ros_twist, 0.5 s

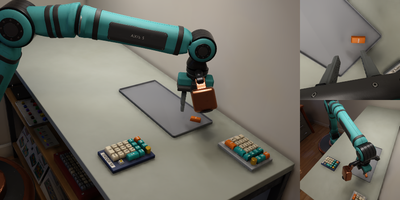R 770 -402 66, 0 0 -100, 86 -51 0, 45. Camera 138 -1164 658, 45 73 -51, 87 -48 8

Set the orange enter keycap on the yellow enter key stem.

twist: {linear: {x: 0.035, y: 0.005, z: -0.040}, angular: {x: 0.00, y: 0.00, z: -0.26}}
gripper: {position: 0.045}
